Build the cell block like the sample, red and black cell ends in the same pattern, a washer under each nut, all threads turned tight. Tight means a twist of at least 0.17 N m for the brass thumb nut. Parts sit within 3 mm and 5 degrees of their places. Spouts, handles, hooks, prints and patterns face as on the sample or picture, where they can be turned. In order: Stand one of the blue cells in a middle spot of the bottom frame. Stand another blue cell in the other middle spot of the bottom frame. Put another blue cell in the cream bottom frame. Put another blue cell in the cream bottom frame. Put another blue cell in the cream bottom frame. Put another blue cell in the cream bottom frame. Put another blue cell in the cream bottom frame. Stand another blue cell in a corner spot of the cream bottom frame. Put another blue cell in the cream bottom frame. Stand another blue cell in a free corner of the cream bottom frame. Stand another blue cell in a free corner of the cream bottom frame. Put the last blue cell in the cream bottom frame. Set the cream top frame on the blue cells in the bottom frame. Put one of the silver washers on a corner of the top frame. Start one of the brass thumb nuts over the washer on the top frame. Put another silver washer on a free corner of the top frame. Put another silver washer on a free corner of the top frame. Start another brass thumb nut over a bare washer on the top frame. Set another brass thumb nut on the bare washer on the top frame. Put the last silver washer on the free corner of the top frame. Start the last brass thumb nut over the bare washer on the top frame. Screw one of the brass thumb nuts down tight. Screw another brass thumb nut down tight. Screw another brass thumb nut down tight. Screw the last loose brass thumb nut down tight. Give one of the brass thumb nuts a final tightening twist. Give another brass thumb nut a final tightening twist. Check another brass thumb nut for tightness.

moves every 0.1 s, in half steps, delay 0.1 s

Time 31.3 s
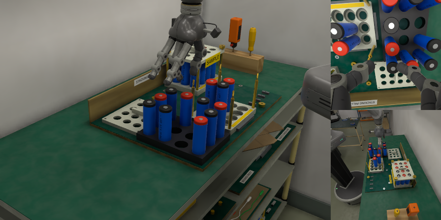C527 R514605520498600498427497432043t500466675i530621660m500532678r470623659e574471476

R418506435500546500500i500503497
R424516441500542500500i500503497r500501499e451528457
R431528447499538502500i500503497r500502498e451532461
R449534460501528503500i500503497
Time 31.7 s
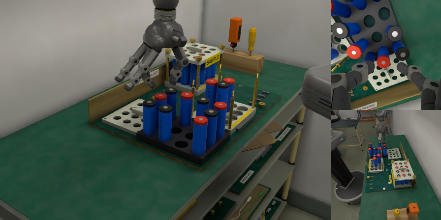C527 R498607508498600498410497457044t500465675i530619662m500533678r470623659e566476469

R473534479501514503500i500503497
R492524493499504502500i500503497
R500510500i500503497r500503497
hold
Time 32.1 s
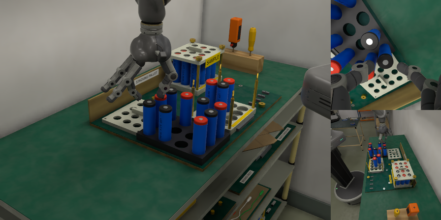C527 R491614502497600499405497470044t500465675i530617664m500533678r470623659e559481466

Ri500505496
hold
hold
R500512500i500505496
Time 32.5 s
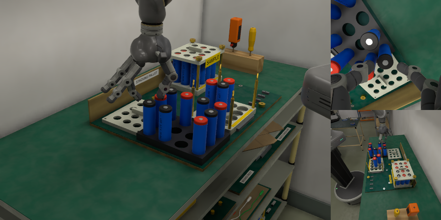C527 R491614502497600499405496470044t500465675i530619662m500533678r470622659e559481466

R500526500500502500500i500505496
R501530503
R501524503t500503501m500496500r500502498
R500514500m500495500
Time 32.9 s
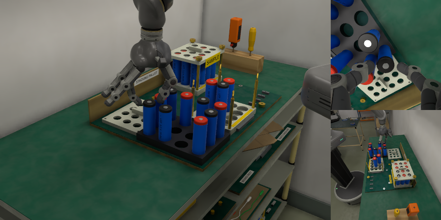C527 R491619503497600499405497471044t500465675i530623658m500533678r470622659e556484467

R501508498t500504500
Rt500505500m500495500
Rt500505500m500495500
R500500500t500505500m500501500
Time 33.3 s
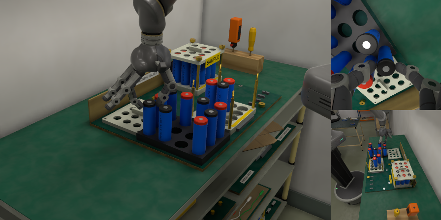C527 R491620502497600499405496471034t500470676i530623659m500528678r470621660e556484467

Rt500504499m500492498
Rt500515495i500498501m500476491r500499500
Rt500524490i500495504m500461482r500496503
R500498500t500527488i500492507m500458479r500493505
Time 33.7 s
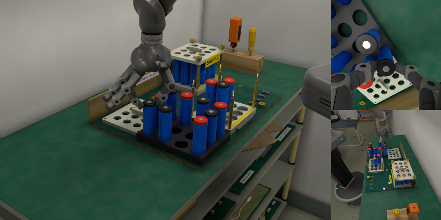C527 R491621502497600499405496470031t500472676i530620661m500526678r470619662e556484467

R500486500t500528488i500493505r500494504
R500472500i500495504m500458480r500496503
R500454500t500527489i500496503
R502436501i500494504r500501499
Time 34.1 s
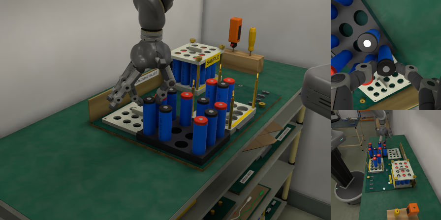C527 R491615502497600499405496470030t500473675i530611668m500526677r470607671e558482466

R502416501i500496502
R503406502500502500500
R513402505500514500500i500498501e542462481
R525404513501528498500i500494503
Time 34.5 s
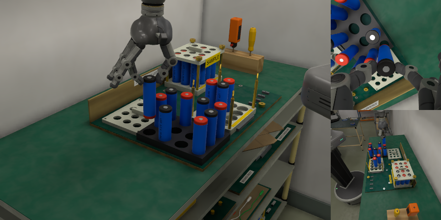C527 R492596503496600499403496475030t500473675i530606671m500526677r470603673e567473463

R544416519501546498500
R560434529498564499500
R570458535498576499500i500495502r500505497
R575476535498580499500i500495502
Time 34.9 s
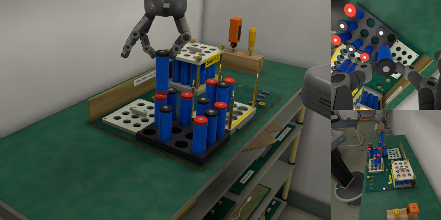C527 R504582509496600501402496520030t500473675i530600674m500526677r470604673e579465460

R575490535501580498500
R575494535501580498500i500496502e526486488
R575498535500580500500e523488488
R575498535500580500500
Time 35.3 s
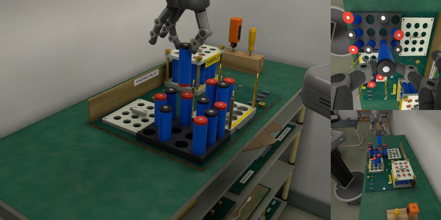C527 R520581517497600503432496573030t500473675i530595676m500526677r470608670e586461458

R575498535499580497500
R574498537499580497500
R574498537500580500500
R575498535500580500500
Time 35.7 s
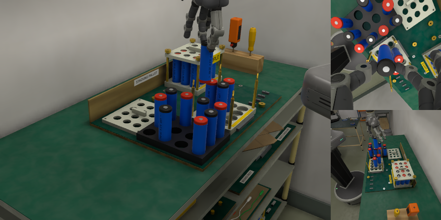C527 R537581525499600503487497599030t500473675i530594677m500526677r470608670e591459458

R575498535501580498500e506498494
R572500536501580498500e497502493
R568502534499576497500
R567504533500572500500
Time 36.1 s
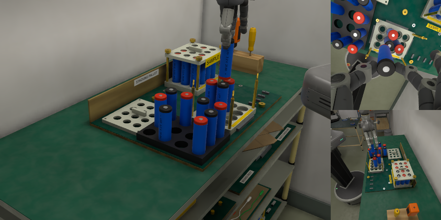C527 R553581532501600503546497589030t500473675i530594677m500526677r470608670e591459457

R558508528500560500500
R544510519501548498500
R527512514501532498500
R514512508500516500500
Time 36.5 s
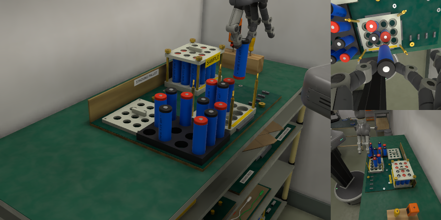C527 R562583537502600502574497567030t500473675i530594677m500526677r470608670e590460458

R509506505501506498500
hold
hold
hold
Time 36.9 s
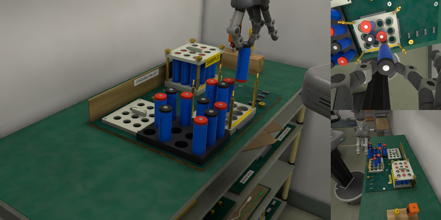C527 R564585538503600503577496564030t500473675i530594677m500526678r470608670e587460458

hold
R499508502500496500500
R497522501500490500500
R497542501
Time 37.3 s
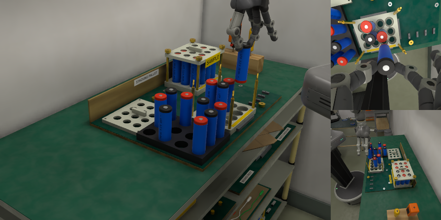C527 R563587538503600503575496566030t500473675i530594677m500526678r470608670e586461459

R499558502
R499576502
R500586500
R501580498
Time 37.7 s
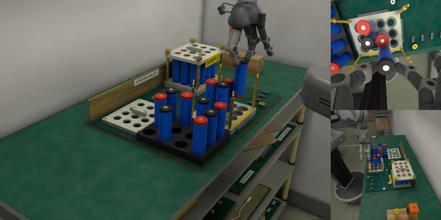C527 R563604538503600502574496567030t500473675i530594677m500526678r470608670e575468465

R503564499e465530528
R503544499e475522518
R502528497
R502522497
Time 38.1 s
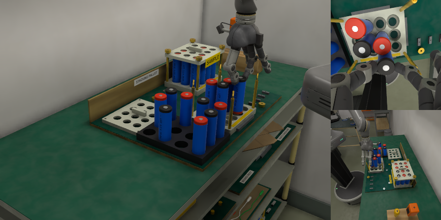C527 R563615538503600502574496567030t500473675i530594677m500526678r470608670e569473470

R501518498
R500510500
hold
hold
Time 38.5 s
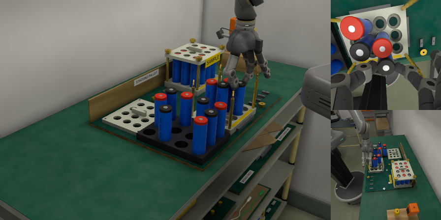C527 R563618538503600503574496567030t500473675i530594677m500526678r470608670e568474471

hold
Rt500521492m500467486
R500496500t500507498m500488497
Rt500499500m500501500
R500496500t500498500m500502500
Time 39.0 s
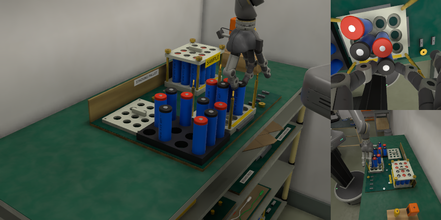C527 R563618538503600503574496567032t500471676i530594677m500527678r470608670e568474471

Rt500497500m500503500
hold
R502496501t500497500m500503500
R500484500t500497500i500515492m500503500r500508494
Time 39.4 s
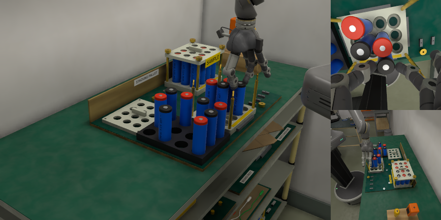C527 R563617538503600503574496567038t500469676i530594677m500530678r470608670e568474471

R497466498499496502500t500497500i500520489m500503500r500511492
R484444493499484502500i500520488r500509493
R464432486500470500500t500498500i500516489
R435448476501448498500i500512491r500505496
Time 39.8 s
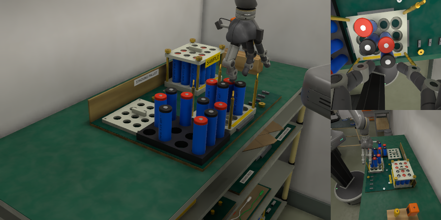C527 R561608537502600503568497573043t500466676i530613666m500533678r470615665e573470468

R414474468499428497500i500509493r500506495
R402492465498420499500
R402498465500418500500i500502498r500505496
R403500463500418500500r500505496
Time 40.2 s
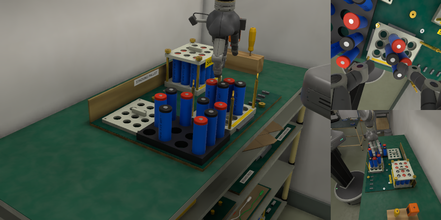C527 R539603529501600504513496599044t500465676i530624658m500533678r470618663e576467463

R403500463499420502500e481512500
R402500465499420502500i500503497r500505496
R403500463499418502500
R405502464499420502500
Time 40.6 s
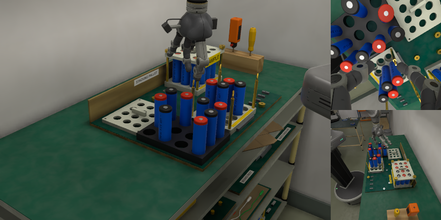C527 R518603521499600503452497588044t500465676i530622659m500533678r470623658e571470464

R408508466499424502500r500502498
R421530472499436502500
R442550480499452502500
R469550489499472502500
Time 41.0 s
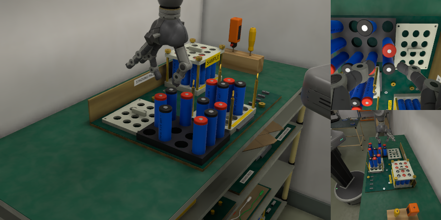C527 R501609514498600502416497555044t500465676i530622659m500533678r470623659e563477468

R489536496501490503500
R500518500
hold
hold
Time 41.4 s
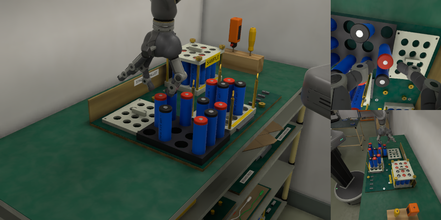C527 R499614514497600502414496551044t500465676i530622659m500533678r470623659e561479469

R503500499500500500500
R501502498
R500512500
R499524502
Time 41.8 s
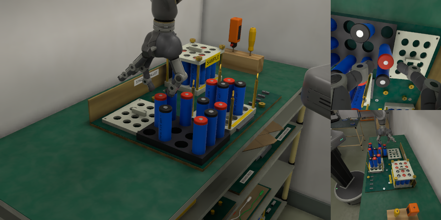C527 R499615514497600502414496551044t500465676i530622659m500533678r470623659e561480469

R501528503
R500524500t500504500i500502498m500495500r500502498
R501516498t500505500
R501508498m500495500
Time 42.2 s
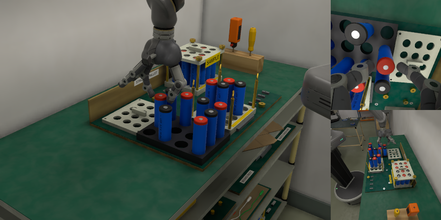C527 R499620514497600502414497551041t500466676i530622659m500531678r470623659e559482470

Rt500505500i500503497m500495500
R502500501t500505500m500499500
Rt500501500m500498499
Rt500510497i500502499m500483494r500501499
Rt500519493i500498501m500467486r500497502
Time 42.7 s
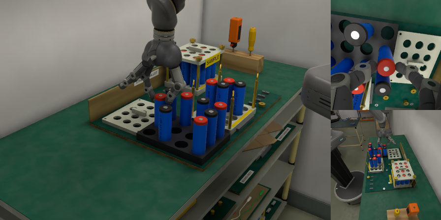C527 R499620514497600502414496551034t500471676i530621660m500528678r470622660e558483470

Rt500528488i500494505m500457479r500493505
R500498500i500492506m500459480r500492506
R500486500i500492506m500459480r500494504
R500470500i500492506r500498501
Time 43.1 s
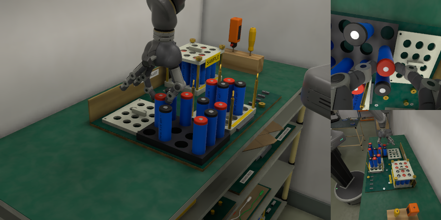C527 R499620514497600502414497551030t500472675i530614666m500526677r470609670e559482470

R500448500i500492505r500501500e519478483
R501430498i500492505r500503498
R503412499500502500500
R508402502500508500500i500494503r500500499
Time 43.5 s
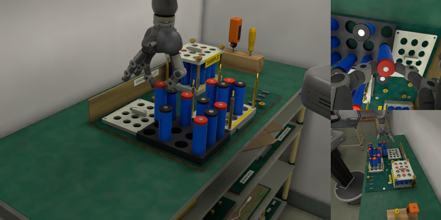C527 R499608514497600502414496551030t500472675i530606671m500526677r470608670e562478467

R524400507500526500500i500494503r500498501
R541408510499548497500i500494503r500496502
R556428515499566497500i500495503r500493504
R566450518500580500500i500495502r500494503
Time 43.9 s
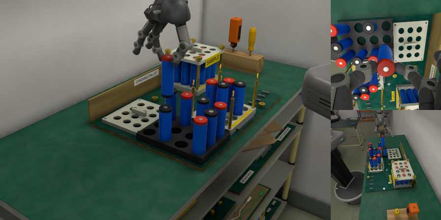C527 R507586516497600503436496576030t500472675i530599675m500526677r470604672e576467462

R572472520500584500500e532478477
R573486518498584499500i500498500r500496502
R570496516499584497500i500499500r500496502
R570498519499584497500
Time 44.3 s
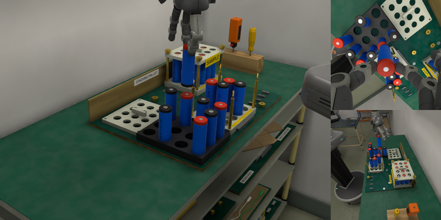C527 R523583520499600503495497600030t500472675i530595676m500526677r470599675e583462458

R572498520501584498500
R572498520500584500500
R570498519500584500500r500498500
R570500519499584497500e507498488
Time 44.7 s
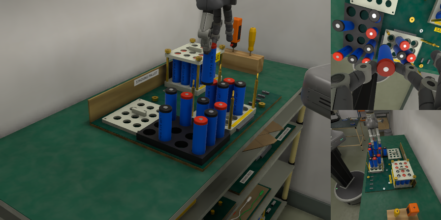C527 R537583524501600503549497587030t500472675i530595676m500526677r470597676e587460457

R567500517499580497500e503500488
R562502516501576498500e503500490
R556502515500566500500e500500493
R546504513500552500500e496502495
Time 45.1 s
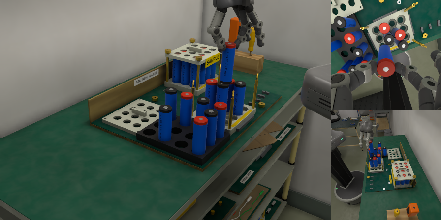C527 R553583528503600501592497538030t500472675i530595676m500526677r470595676e589460454

R530504508501536498500
R519506504501522498500
R508502502500510500500
hold
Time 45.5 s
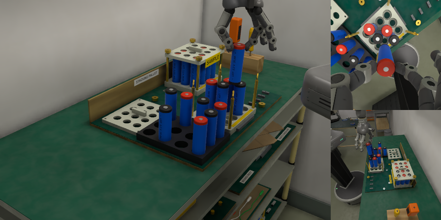C527 R557585529503600501598497520030t500472675i530595676m500526677r470595676e588460454

R500498500
hold
R500500500
R502508501
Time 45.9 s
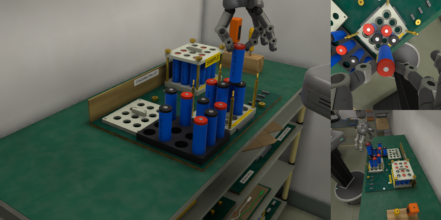C527 R557585529503600501598497520030t500472675i530595676m500526677r470595676e588460454

R503522499
R503542499
R500562500500498500500
R500580500
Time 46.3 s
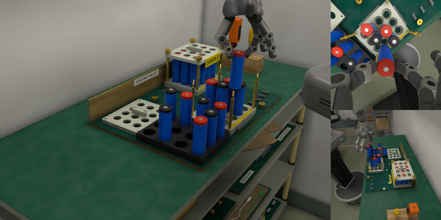C527 R558594529503600500598497520030t500472675i530595676m500526677r470595676e581464456

R500592500
R502586501
R501568498
R502546497
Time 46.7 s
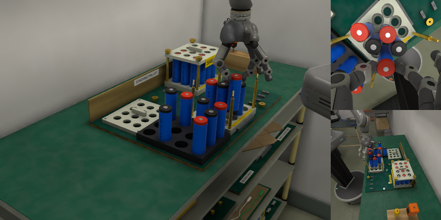C527 R558613529504600500598496521030t500472675i530595676m500526677r470595676e569471463

R500530496
R499524497
R499520497
R501510498
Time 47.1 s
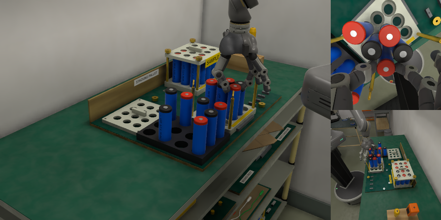C527 R558619529503600501598497521030t500472675i530595676m500526677r470595676e566474466

hold
R501502498
hold
Rt500521492m500468487
Rt500507498m500488497
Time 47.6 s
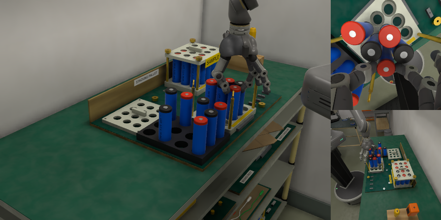C527 R558619529503600501598497521031t500472675i530595676m500526677r470595676e566474466

R501500498t500499500m500501500
Rt500498500m500502500
Rt500498500m500502500
R500500500
Rt500499500i500502499r500502499
hold
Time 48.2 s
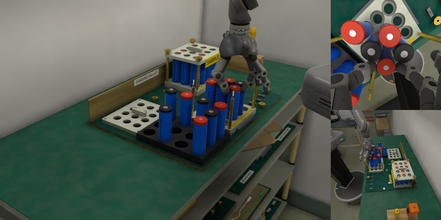C527 R558619528503600501598497521036t500469675i530595676m500529678r470595676e566474465

R500496500t500497500m500503500
R497484498t500498500
R491468492i500502499r500502499
R468460476t500498500i500514493r500513493
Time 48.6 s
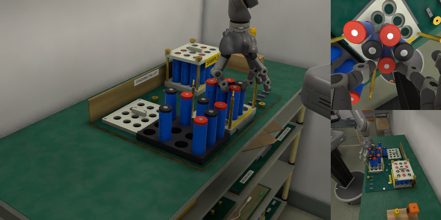C527 R557616528503600501598497521041t500467675i530597675m500532678r470597675e568472463

R446460458i500517491m500501500r500516491
R428474445i500516490r500521487
R419490440i500515489r500516489
R423504442500502500500i500512491r500512491
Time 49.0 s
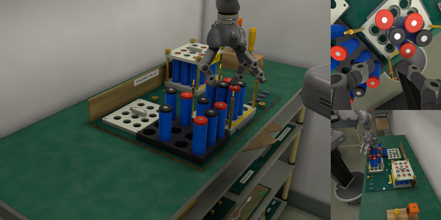C527 R542610517503600501598497521043t500466675i530615665m500532678r470618663e569472452

R430512449i500509493
R452518464r500504497
R474520482t500499500i500502498
R490512494
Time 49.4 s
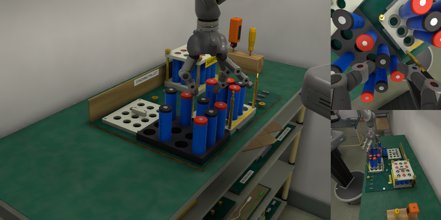C527 R531613508504600501598496520043t500466675i530624658m500532678r470625657e564476446

hold
hold
hold
R502514501
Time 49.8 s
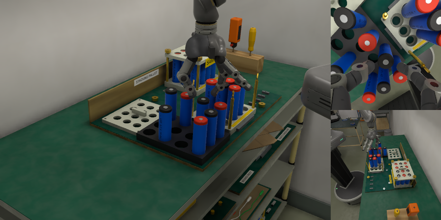C527 R531614508503600501598497520044t500465675i530625657m500532678r470625657e564476446

R502526501
R500528500
R500524500t500503500m500496500
R503516499
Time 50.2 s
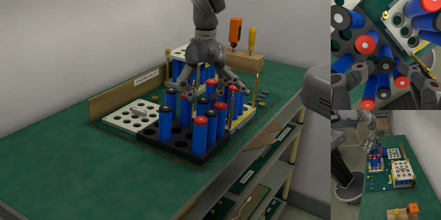C527 R531619509503600501598497520044t500465675i530625657m500532678r470625657e561478447

R500508500t500504500m500496500
R500502500500500500500t500504500m500496500
Rm500496500
R500500500t500504500m500496500
Rt500504499i500499501m500493498
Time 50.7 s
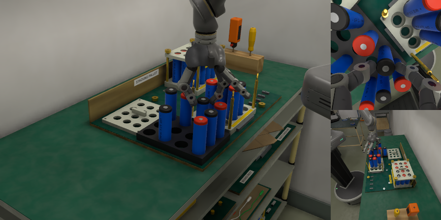C527 R531620508503600501598497520035t500469675i530625657m500527678r470625657e560479448

Rt500515495i500493506m500477491r500496503
Rt500524491m500463483r500492506
R500498500t500527489i500493506m500460480r500492507
R500486500t500527490i500492506m500460481r500492506
R500470500i500492506r500492506
